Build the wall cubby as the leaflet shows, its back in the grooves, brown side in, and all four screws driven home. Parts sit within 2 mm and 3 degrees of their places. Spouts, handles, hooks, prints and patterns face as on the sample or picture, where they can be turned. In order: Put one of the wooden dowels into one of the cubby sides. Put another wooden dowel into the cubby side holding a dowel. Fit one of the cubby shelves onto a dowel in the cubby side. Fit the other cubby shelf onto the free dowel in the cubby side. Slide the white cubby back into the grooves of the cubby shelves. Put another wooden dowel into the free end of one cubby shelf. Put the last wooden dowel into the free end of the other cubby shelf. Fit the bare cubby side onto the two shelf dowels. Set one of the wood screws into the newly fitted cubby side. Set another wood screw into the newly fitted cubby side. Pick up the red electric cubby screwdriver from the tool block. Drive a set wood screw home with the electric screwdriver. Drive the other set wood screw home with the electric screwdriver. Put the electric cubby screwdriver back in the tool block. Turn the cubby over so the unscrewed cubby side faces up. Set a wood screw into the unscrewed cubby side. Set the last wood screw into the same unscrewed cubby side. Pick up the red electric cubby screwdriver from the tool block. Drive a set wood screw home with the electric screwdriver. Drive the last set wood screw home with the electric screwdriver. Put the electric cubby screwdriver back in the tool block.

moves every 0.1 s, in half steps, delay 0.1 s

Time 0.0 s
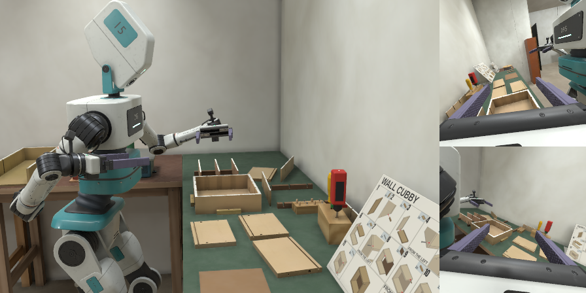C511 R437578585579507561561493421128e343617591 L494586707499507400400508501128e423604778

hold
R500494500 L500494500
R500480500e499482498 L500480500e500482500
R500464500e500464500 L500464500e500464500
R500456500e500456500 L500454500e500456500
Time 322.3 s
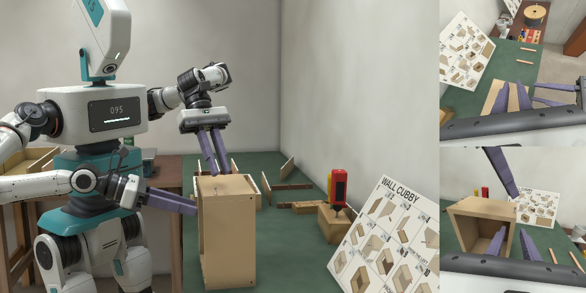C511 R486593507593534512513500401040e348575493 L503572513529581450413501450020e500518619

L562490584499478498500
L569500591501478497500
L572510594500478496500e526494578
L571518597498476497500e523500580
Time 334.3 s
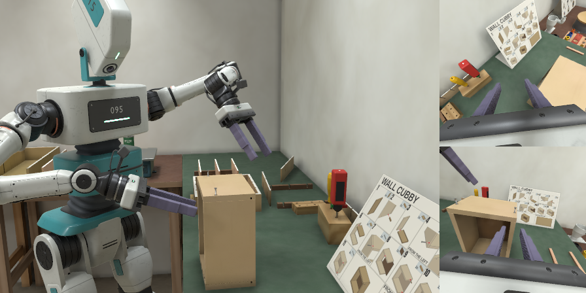C511 R486593507593534512513500401040e348575493 L535575567550578463442498418066e510517666

L608542543500456493500e508518486
L607542541500458493500e508520483
L605540542499460491500e509522480
L602538542499464491500e508522479
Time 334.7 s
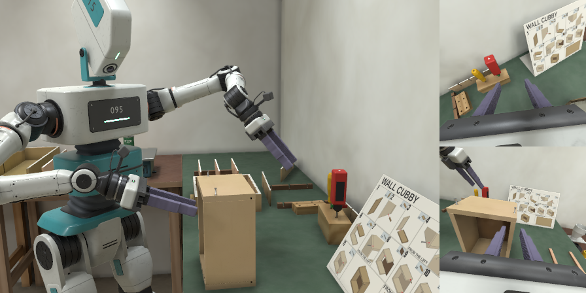C511 R486593507593534512513500401040e348575493 L559585577563575482472501404066e512521663

L591534535497470492500
L574528527497476492500
L551518517498484494500
L530512510500490496500
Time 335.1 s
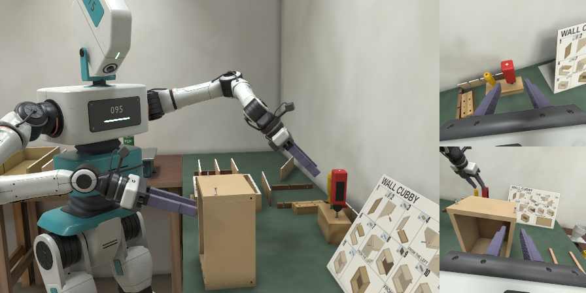C511 R486593507593534512513500401040e348575493 L577592584570572496493500400066e513526659

L513504506
hold
L500500500
hold
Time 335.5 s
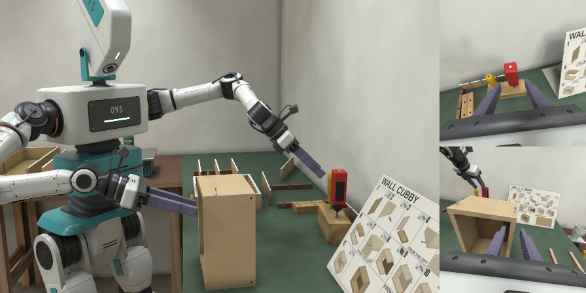C511 R486593507593534512513500401040e348575493 L580592585571570498496500400066e514528658

L502502499
L511510498
L522520498500502500500
L533530500
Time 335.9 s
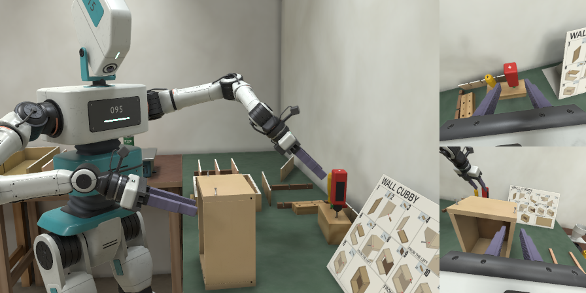C511 R486593507593534512513500401040e348575493 L582594585571570497496500400066e514528657

L538536500500504500500
L538536497
L537534498
L534532497
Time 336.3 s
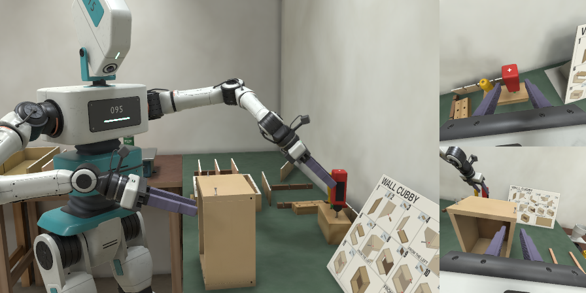C511 R486593507593534512513500401040e348575493 L590602585571571496494500400066e515533655

L531530497
L527528497
L522524498500502500460
L518516498500502500460
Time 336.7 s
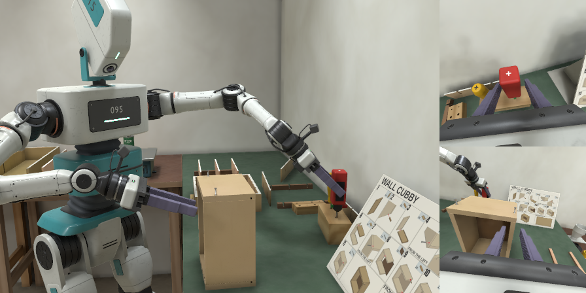C511 R486593507593534512513500401040e348575493 L596608584571571496494500400066e515538651

L512510500500500500460
L504504500
L500502500500500500460
L499502498498500501490
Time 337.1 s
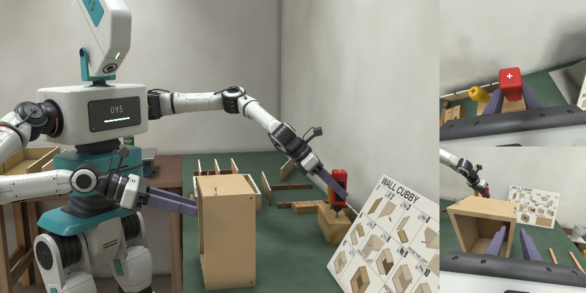C511 R486593507593534512513500401040e348575493 L599610584571571496494501400041e515540649

L500502500498500501490
L500502500500500500490
hold
hold
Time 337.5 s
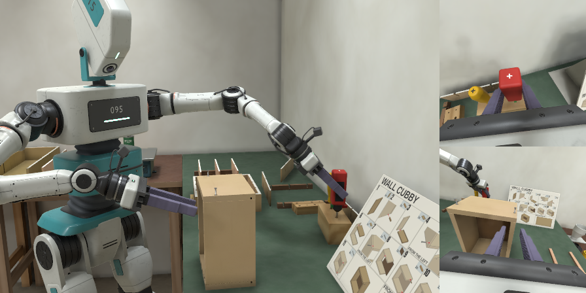C511 R486593507593534512513500401040e348575493 L599610584571571496494500400041e515540649

hold
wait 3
R513506501 L500486500
R527510505 L500470500e498476504
R539514506 L502450499e497470507
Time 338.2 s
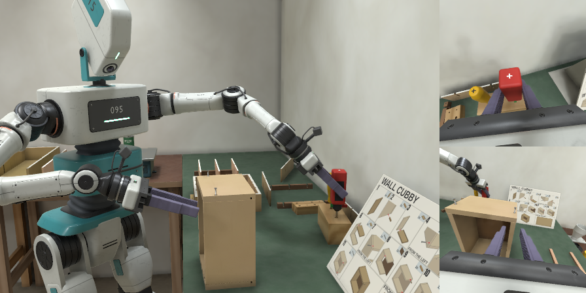C511 R488594507593534512513500401040e349575493 L598609584571571496494501400041e515539649

R548518508500502500500 L499438498
R554520506 L499436498
R554520506500500500460 L498434497
R545516504 L489432490499502498500
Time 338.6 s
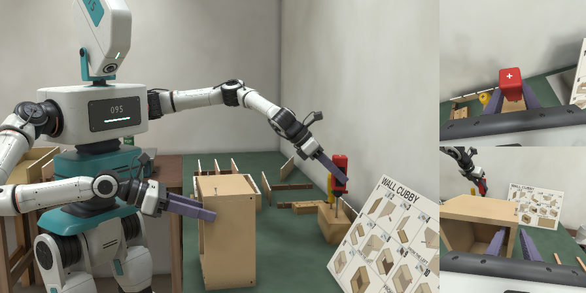C511 R498598509593534512513500401040e359581495 L599596584570571496494500400041e515533651

R533512503 L478432481499506498500
R518504503 L462434467498510497500
R507502500 L446436452498514497500
L433436439500518496500e490464495
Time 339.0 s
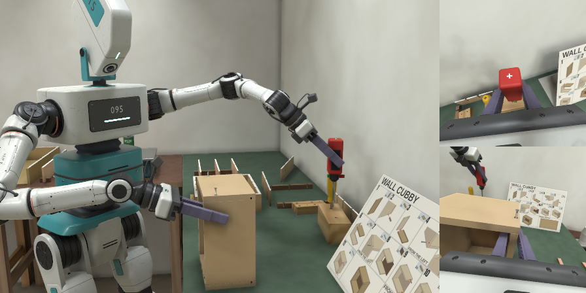C511 R505600510593534512513500401023e367584496 L594584580571570492489500401041e514527653

L423436431500520496500e488462489
L421438427498522494500e488466489
L419440428498524494500e489468486
L418442427500526496500e487470482
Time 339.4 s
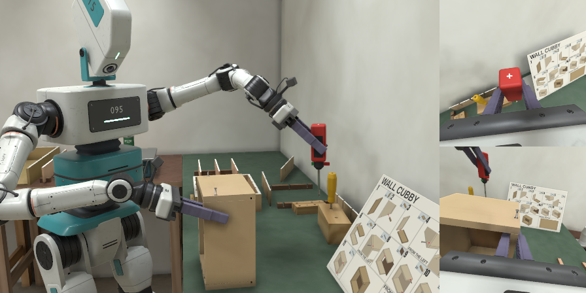C511 R505600510593534512513500401015e367584496 L576568563572566479472500404041e511520651

L415442426501528497500e486472478
L415444426501530497500e486474478
L415442426501530497500e483472477
L411446426502532496500e484476475
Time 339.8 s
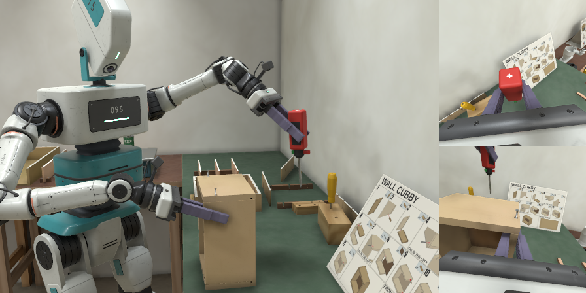C511 R505600510593534512513500401015e367584496 L557556547567565464452501412041e508513646

L409448427502536496500e484478475
L409454427502538499500e484482475
L406456427503540501500e485486472
L402464427503544501500e487492468
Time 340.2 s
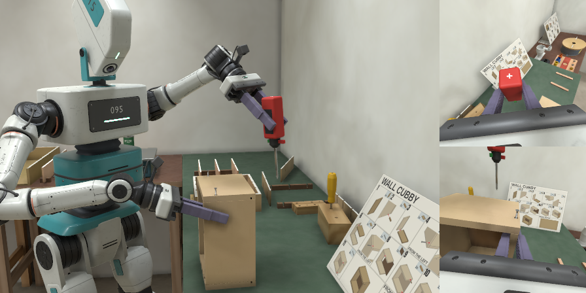C511 R505600510593534512513500401015e367584496 L540547532558565451433503426041e505508641

L401472430504546502500e487496468
L403482433505546504500
L407490436503546505500
L418498445502540506500
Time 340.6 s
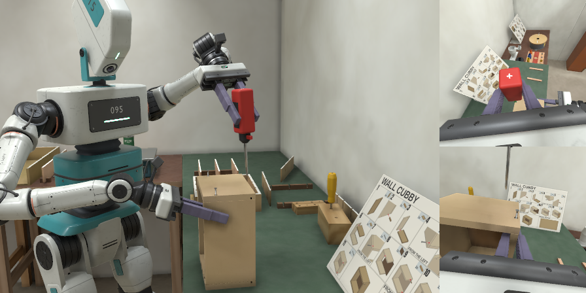C511 R505600510593534512513500401015e367584496 L516540515534568435410504457041e502508633

L434504459502534506500
L455504474500524504500
L476504484499512503500
L489500493
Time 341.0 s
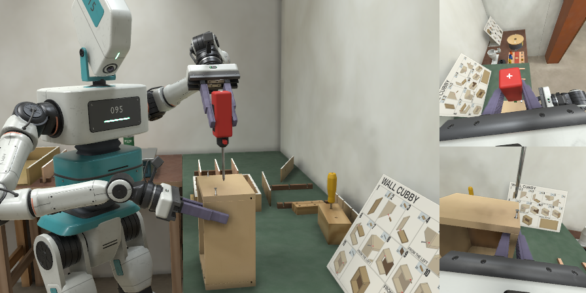C511 R505600510593534512513500401015e367584496 L504541507517570431403501477041e501511626

L496500498500502500500
hold
hold
L494502499
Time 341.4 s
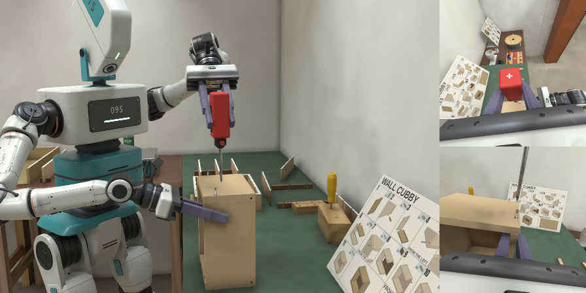C511 R505600510593534512513500401015e367584496 L503541506515570430402500479041e501512625

L486504497
L482508495
L485510495
L491512496
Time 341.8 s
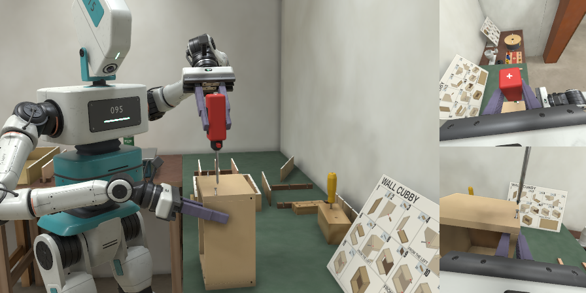C511 R505600510593534512513500401015e367584496 L500543505515570430402500479041e500512625

L496512498
L499510498
L499510498
L500512500
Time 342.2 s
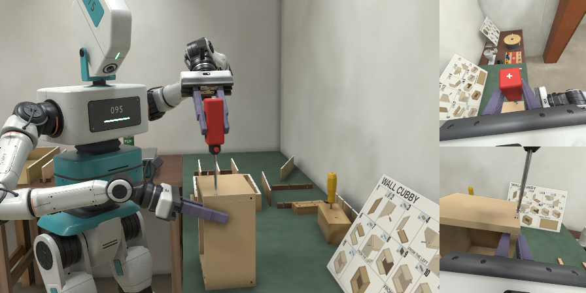C511 R505600510593534512513500401015e367584496 L499545504515570430402500479041e500513624

hold
hold
hold
L499508498
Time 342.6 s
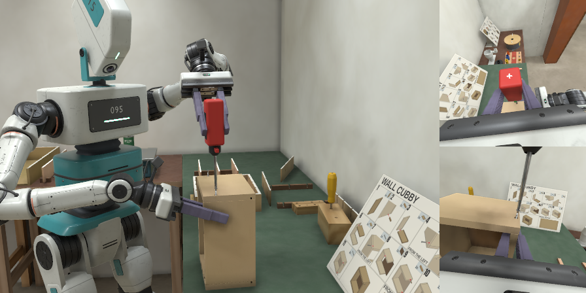C511 R505600510593534512513500401015e367584496 L499545504515570430402500479041e501513624

hold
hold
L501510497
L500514496
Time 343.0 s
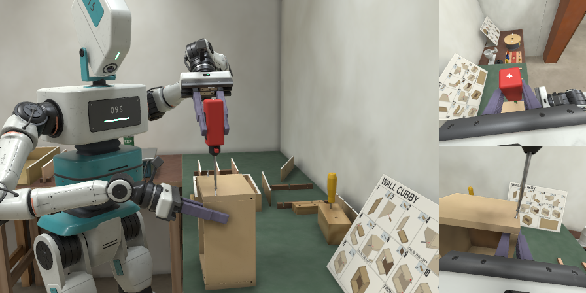C511 R505600510593534512513500401015e367584496 L499545504515570430402500479041e500513624

L500516496
L501516497
hold
hold
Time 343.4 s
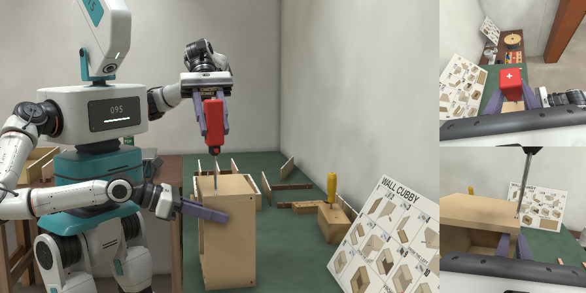C511 R505600510593534512513500401015e367584496 L499546504515570430402500479041e500513624

hold
hold
hold
hold
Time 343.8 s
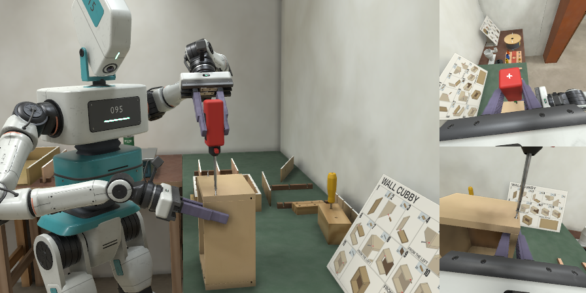C511 R505600510593534512513500401015e367584496 L499546504515570430402500479041e500513624

L500516496
hold
hold
hold
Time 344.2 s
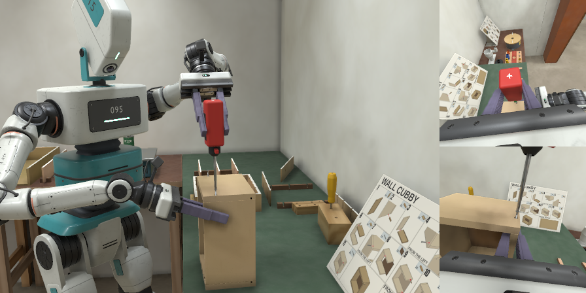C511 R505600510593534512513500401015e367584496 L499546504515570430402500479041e500513624

L501518494
L501522494
L501526494
L503528493
